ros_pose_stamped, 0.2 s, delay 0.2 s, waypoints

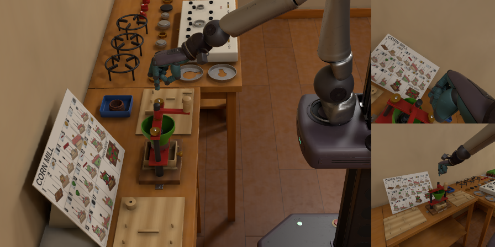R 576 18 303, 32 8 -94, 95 -3 32, 0, tips 21 45 81, 17 48 125, 6 43 75, -10 40 66, -22 38 60. Base. Camera 390 1398 1279, 6 -78 -63, -100 -4 -5
pose: {position: {x: 0.5762, y: 0.0175, z: 0.3033}, orientation: {x: 0.702, y: 0.692, z: 0.145, w: 0.084}}
gripper: {position: 0.0000}
thumb: {thumb_x: 0.0213, thumb_y: 0.0446, thumb_z: 0.0806}
index: {index_x: 0.0174, index_y: 0.0479, index_z: 0.1246}
middle: {middle_x: 0.0064, middle_y: 0.0433, middle_z: 0.0746}
ring: {ring_x: -0.0099, ring_y: 0.0401, ring_z: 0.0661}
little: {little_x: -0.0224, little_y: 0.0383, little_z: 0.0601}
base: {forward: 0.0000, left: 0.0000, turn_left: 0.000}

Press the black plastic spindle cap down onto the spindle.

pose: {position: {x: 0.5361, y: -0.0630, z: 0.3273}, orientation: {x: 0.678, y: 0.730, z: 0.072, w: 0.044}}
thumb: {thumb_x: 0.0219, thumb_y: 0.0450, thumb_z: 0.0808}
index: {index_x: 0.0174, index_y: 0.0479, index_z: 0.1249}
middle: {middle_x: 0.0066, middle_y: 0.0432, middle_z: 0.0746}
ring: {ring_x: -0.0098, ring_y: 0.0403, ring_z: 0.0668}
little: {little_x: -0.0224, little_y: 0.0383, little_z: 0.0600}
base: {forward: -0.0002, left: -0.0001, turn_left: 0.000}
